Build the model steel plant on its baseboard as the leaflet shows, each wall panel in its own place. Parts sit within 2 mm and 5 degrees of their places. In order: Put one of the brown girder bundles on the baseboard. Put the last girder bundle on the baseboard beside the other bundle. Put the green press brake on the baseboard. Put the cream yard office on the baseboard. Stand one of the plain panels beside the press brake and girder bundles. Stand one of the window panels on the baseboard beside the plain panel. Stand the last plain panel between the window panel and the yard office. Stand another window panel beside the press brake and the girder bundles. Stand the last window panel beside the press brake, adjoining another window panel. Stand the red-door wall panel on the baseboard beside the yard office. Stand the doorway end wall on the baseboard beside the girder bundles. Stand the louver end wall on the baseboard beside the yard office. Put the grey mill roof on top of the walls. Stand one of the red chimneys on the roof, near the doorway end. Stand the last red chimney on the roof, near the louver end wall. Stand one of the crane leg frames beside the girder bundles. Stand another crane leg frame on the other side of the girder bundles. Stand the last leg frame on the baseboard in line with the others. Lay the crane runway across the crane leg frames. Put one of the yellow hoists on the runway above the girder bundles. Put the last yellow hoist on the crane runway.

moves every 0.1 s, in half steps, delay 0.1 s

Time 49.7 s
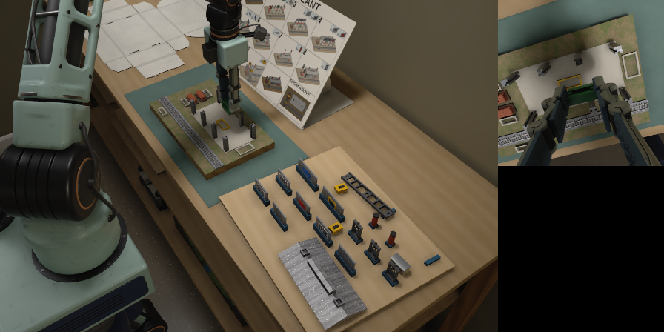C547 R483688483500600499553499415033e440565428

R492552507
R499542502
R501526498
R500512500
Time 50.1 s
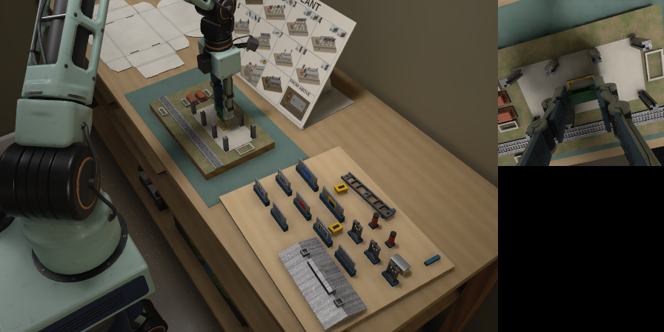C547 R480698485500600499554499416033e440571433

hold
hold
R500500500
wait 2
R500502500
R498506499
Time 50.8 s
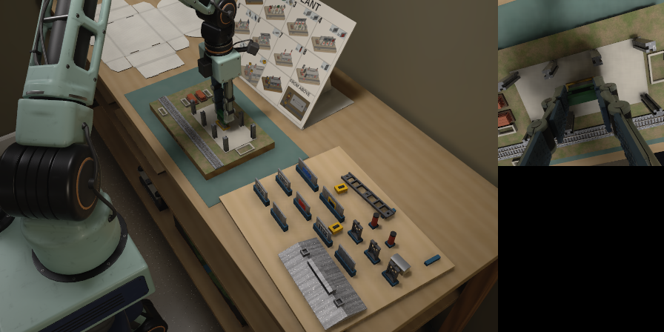C547 R480699485500600499554500416033e441571433

R497508501
R500506500
R500506500
R500506500
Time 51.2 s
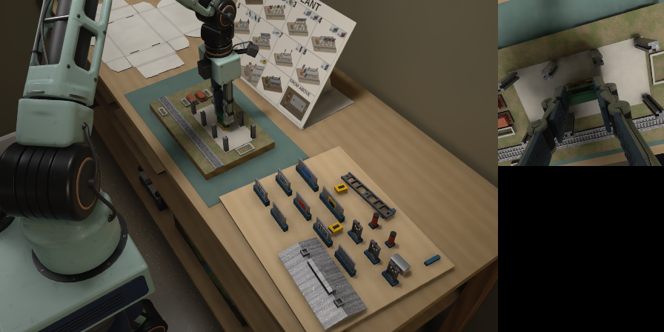C547 R480701485500600499554500416033e441572434

R500506500
R500504500
R500506500
R500508500
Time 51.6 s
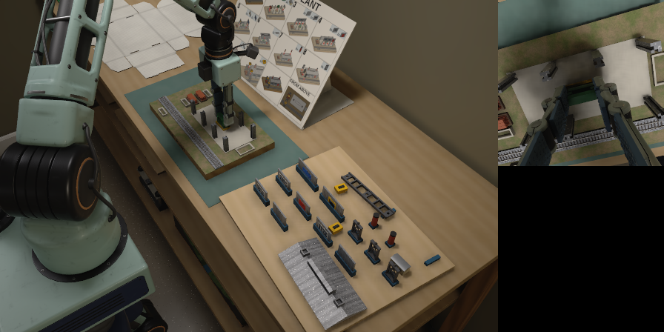C547 R480702485500600499554500416033e441573434

R500506500
hold
hold
R500502500500500500510
R500502500500500500507
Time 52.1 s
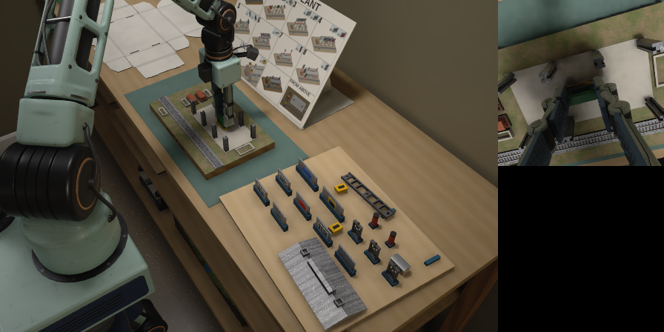C547 R480703485500600499554500416033e441573435

hold
hold
R500488500
R500468500
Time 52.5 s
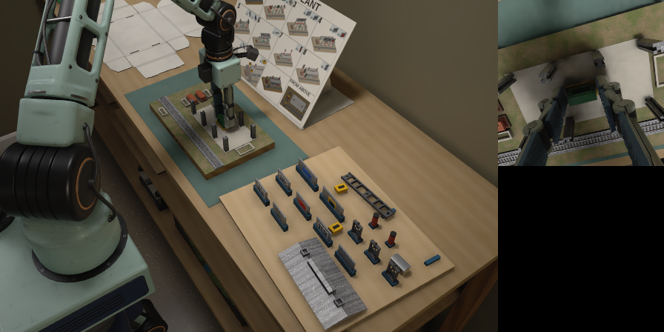C547 R480703485500600499554500416040e441573435

R505450496500500500507
R510442487
R526450471
R546472448
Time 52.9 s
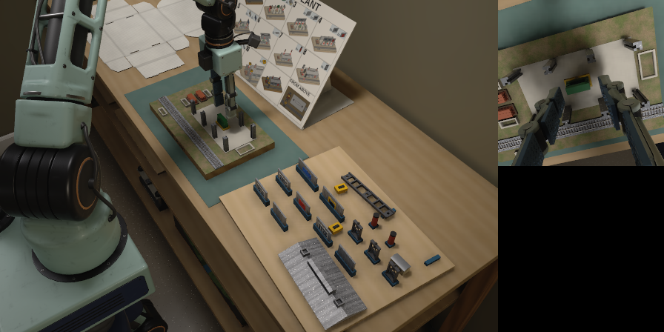C547 R482692483500600500554500416047e441568430

R560488431
R568496421e534480473
R570500418e535484474
R569500420e541486473
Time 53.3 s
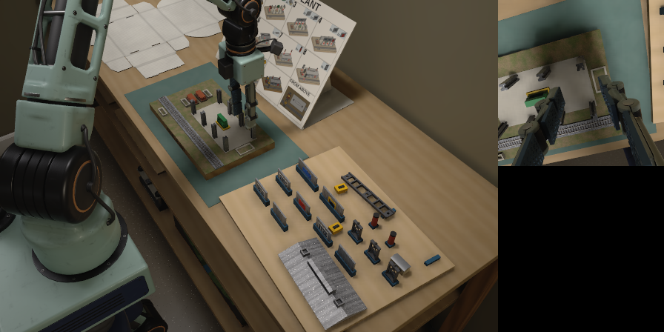C547 R495690468500600500554500416047e447562424

R572500419e544488472
R572500419e543492474
R572500419
R570500418
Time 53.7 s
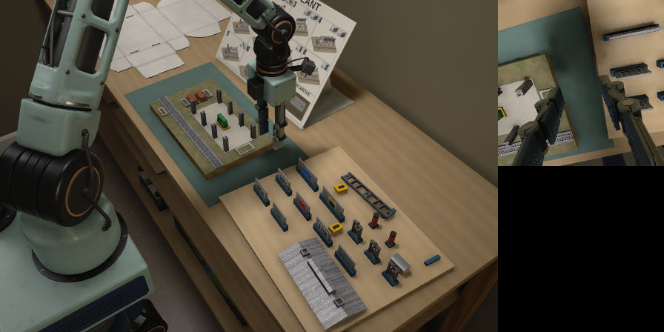C547 R510690450499600500554500416047e456559418

R570500418
R570500418
R570500418
R570500418
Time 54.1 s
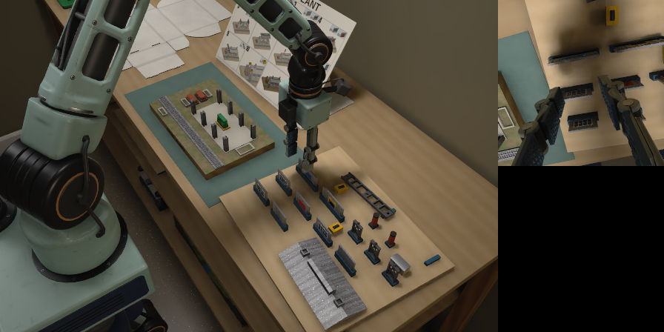C547 R526690432499600500554500416047e466558411

R572500419
R572500419498498499500e543512474
R570500418e543514474
R570498418e546514468
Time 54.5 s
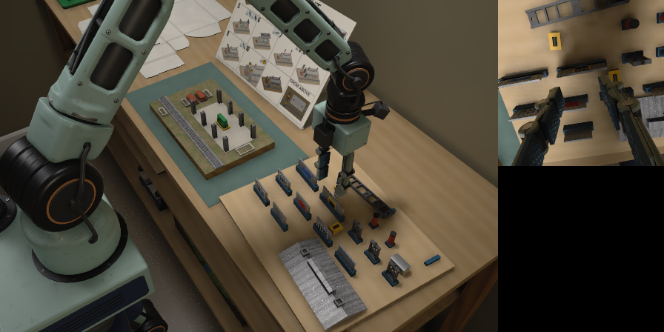C547 R541690415499600499555500417047e477560404

R569500420e547518467
R573500417e548522465
R569500420e546524464
R570500418501500498500e545526461
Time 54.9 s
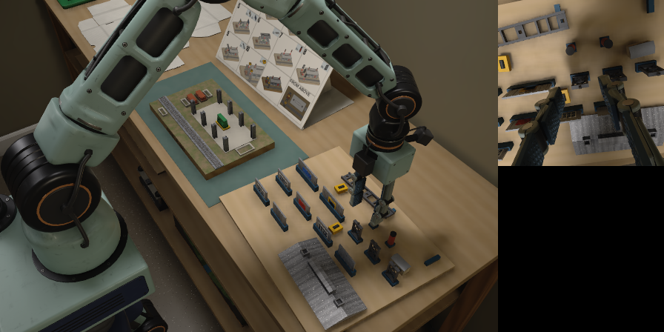C547 R557690397499600499555500416047e487564396

R563502426
R556502435
R539508456
R521520475
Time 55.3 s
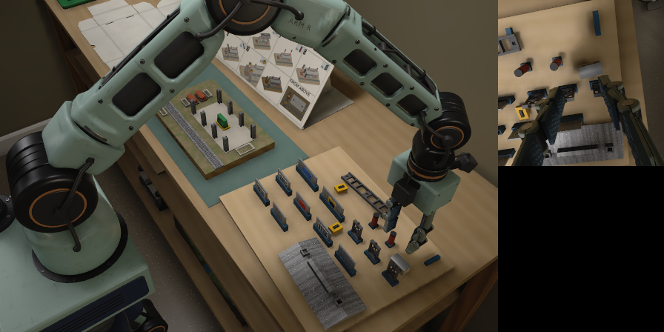C547 R569690382499600500555501416047e497570388

R508524491
R504516498
R501506498
R500502500
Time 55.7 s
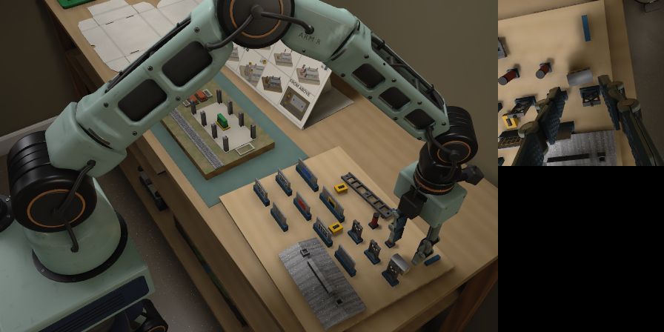C547 R571694380499600500555500417047e500574387

hold
hold
R499516502
R500534504
R501546503
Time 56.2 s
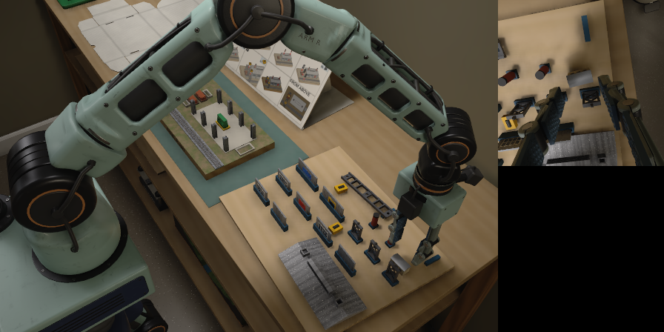C547 R571695380500600500555500416047e500574387

R499548502
R497544501
R500534500500500500500
R501520498
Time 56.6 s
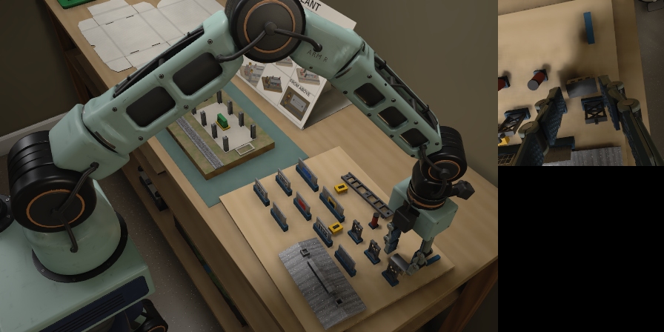C547 R571705380499600500555500417047e504580387

hold
R500500500
R500500500500500500460
R500500500500500500460
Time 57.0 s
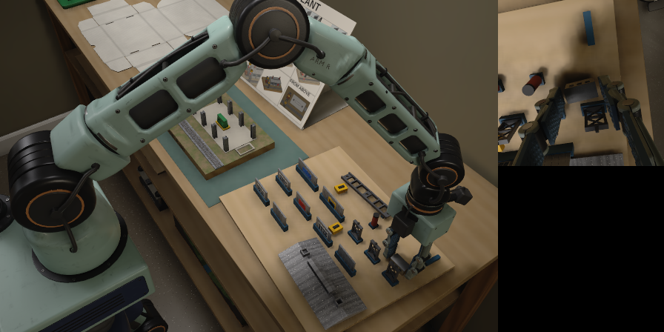C547 R571708380499600500555500417047e505581387

R500500500500500500460
R500500500500500500461
hold
hold
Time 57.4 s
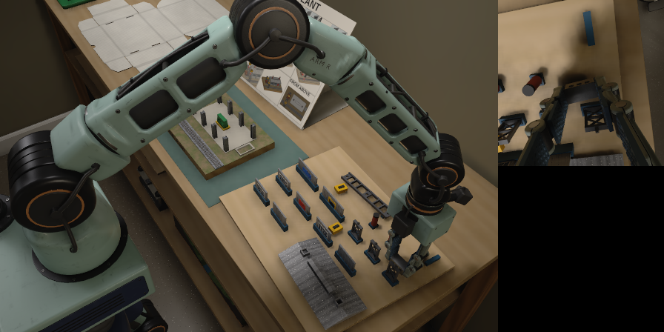C547 R571708380499600500555500417036e505582387

R500496500
R500484500
R500468500
R500446500
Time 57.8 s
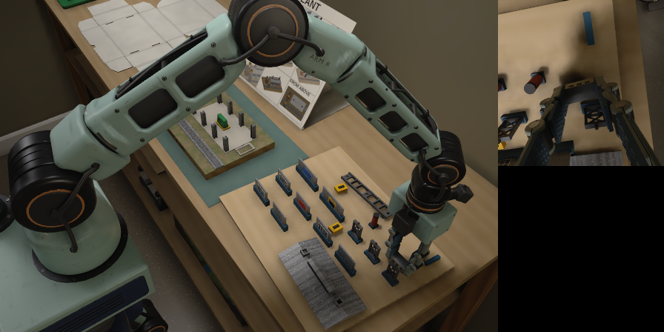C547 R571706380499600500555500417036e504581387

R500432500
R500438500
R499456502e485480505
R501476503
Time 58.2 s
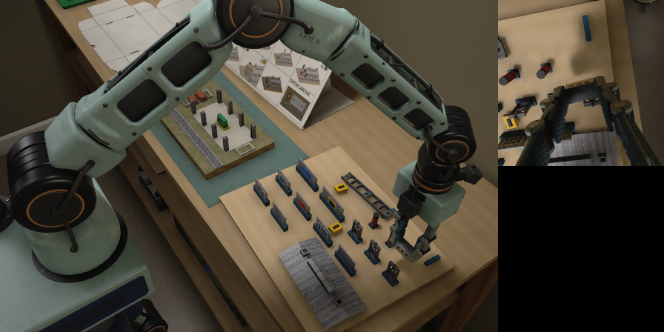C547 R571693380500600500555500416036e500574386

hold
R501500498
hold
hold
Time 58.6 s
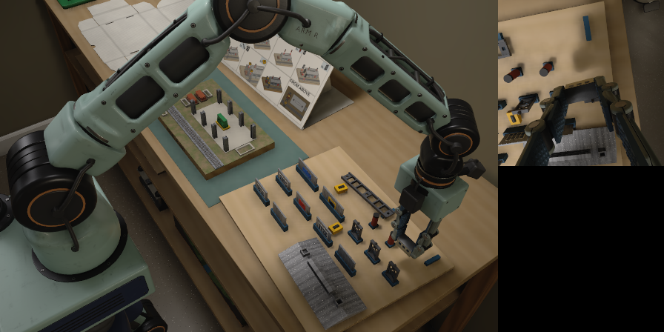C547 R571691380499600500555500416036e499572387

hold
R496490502
R491480508500502500500
R482482520500506500500
R470494532500512500500
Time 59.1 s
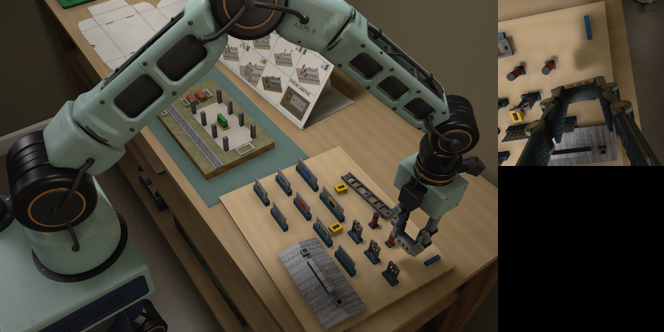C547 R570689381500600500554500416036e498571387

R461498544499520502500
R452498551499526502500
R448498555500530500500
R444500558500534500500
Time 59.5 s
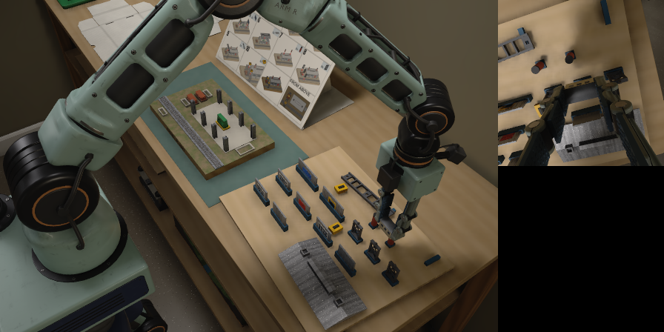C547 R562688390499600500542500409036e492567393

R447500557499534502500
R447500557499534502500
R447500557502534501500e456488537
R445498556502536501500
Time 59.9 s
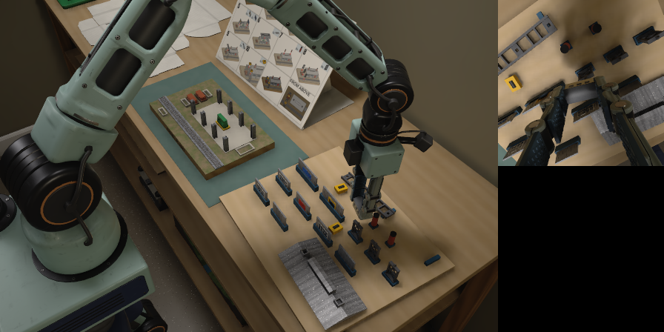C547 R551688402499600499518499402036e483563401

R447498557500534500500
R447500557500534500500
R444500558499534502500
R446500559499534502500
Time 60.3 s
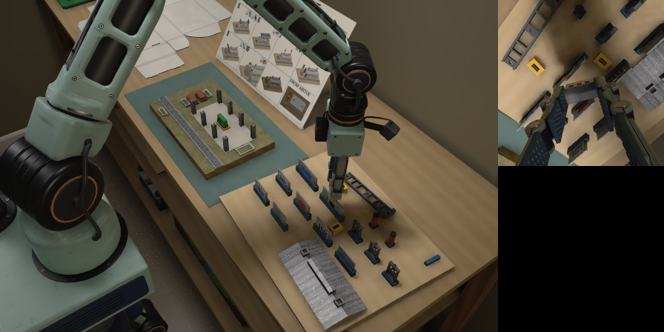C547 R539687414500600500491500400036e473560408

R447500557500534500500
R447500557502534501500
R447498557502536501500
R446498559500536500500
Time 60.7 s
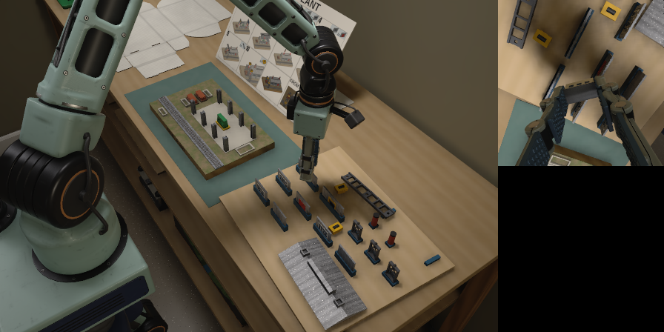C547 R527687427500600500466500406036e463559414

R444500558500534500500e445504531
R445500556500534500500
R447500557500534500500
R447500557499534502500
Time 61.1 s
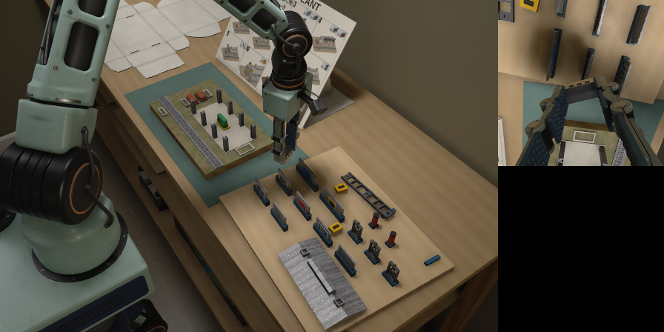C547 R515687440500600500442500419036e451560421

R446500559501534503500
R447500557502532501500
R449498554500528500500
R451500550500522500500
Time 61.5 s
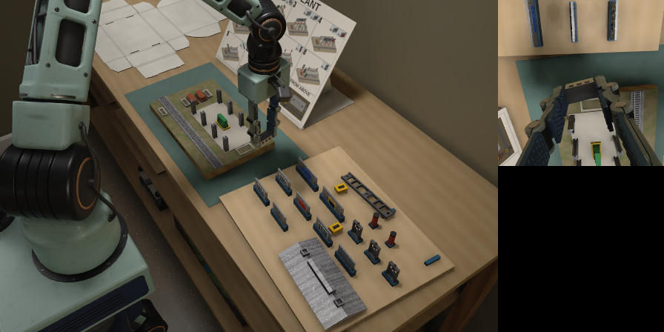C547 R503687452499600500423499436036e441562425

R459510543500514500500
R470520532
R486530517502502501500
R494536506
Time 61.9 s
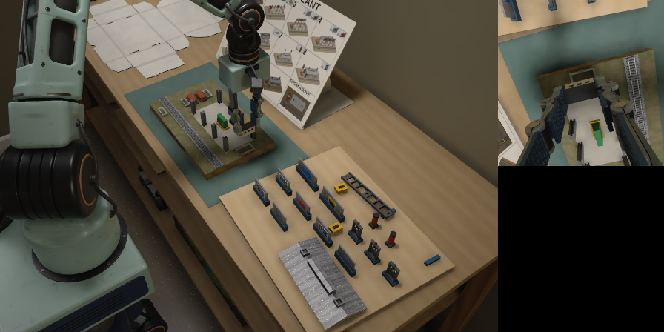C547 R494689461500600499416499445036e435564428

R499526502
R500512500
hold
hold
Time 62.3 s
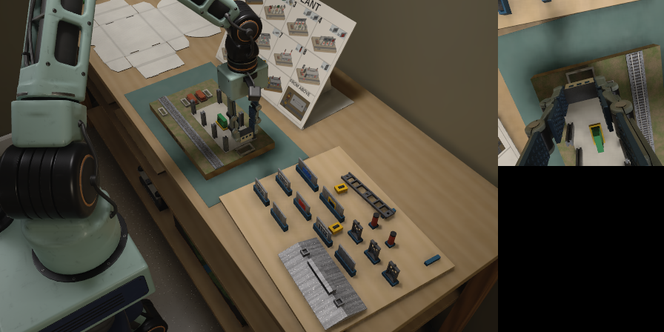C547 R493695462499600500416499446036e436567431

R500500500
hold
R500502500
R498512499
R498524499
R499528497
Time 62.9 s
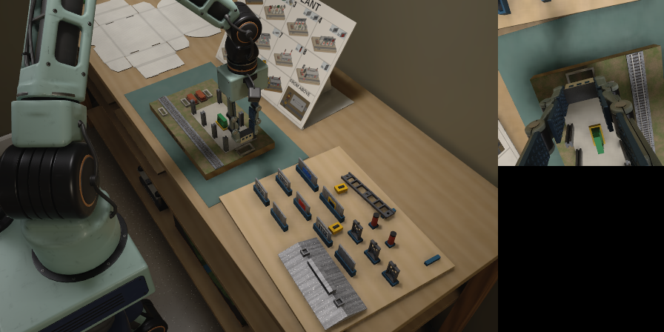C547 R493696462499600500416499446036e436567431

R501526498
R500518500
hold
R500502500
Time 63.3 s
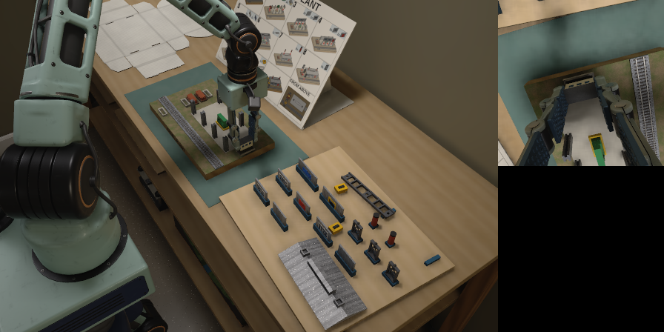C547 R493701462499600500416499445036e438570433

hold
hold
R500500500498502499500
hold
R500500500500500500500
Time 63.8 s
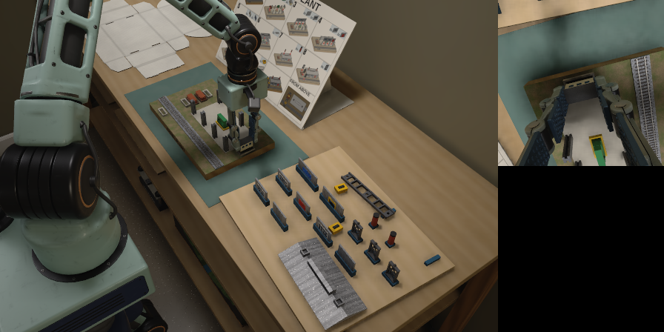C547 R493701462499600500416499446036e438570433

hold
hold
hold
R500502500e493506505
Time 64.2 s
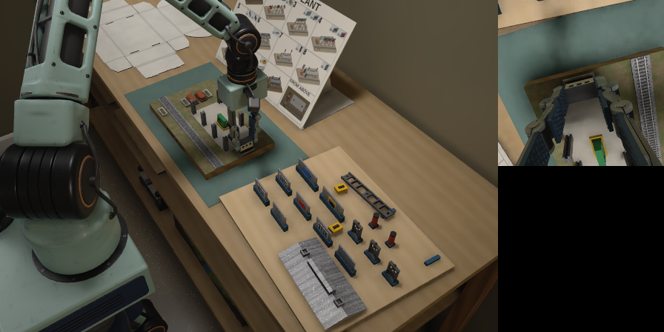C547 R493701462499600500416499446036e438570433

R502504501e494508506
R501506503e501504503
R500506500
R500506500
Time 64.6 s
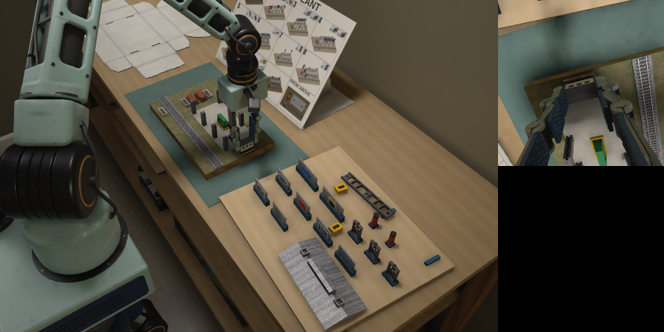C547 R493702462499600500416499446036e437572434

R500506500
R500506500
R500508500
hold
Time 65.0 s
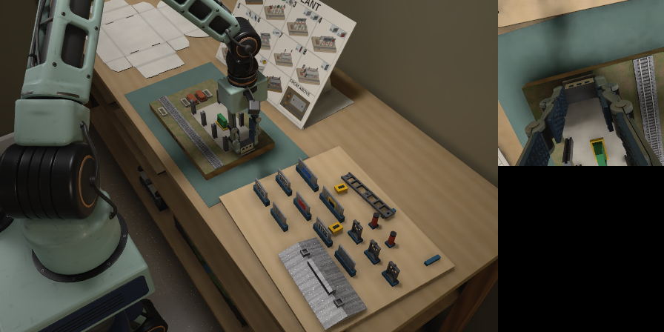C547 R493704462499600500416499446036e438572434

hold
hold
R500500500500500500510
R500500500500500500508
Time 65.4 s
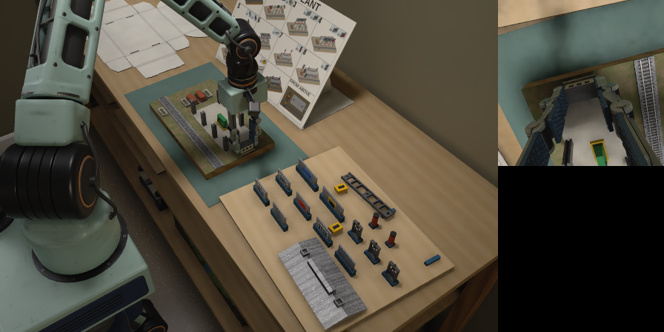C547 R493704462500600500416499446036e438573434

hold
hold
R500490500
R500472500
